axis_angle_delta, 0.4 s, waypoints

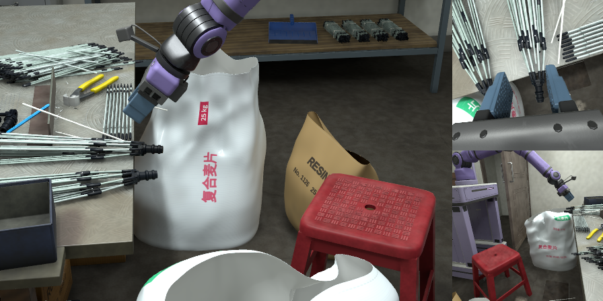R 1136 -146 808, 63 -10 -77, -15 -99 0, 46. Camera 1105 1005 1299, -10 -88 -46, -99 12 0

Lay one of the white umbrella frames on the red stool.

position: -2.6 -0.6 -5.7; rotation: -0.25 -0.05 -0.97 1.5
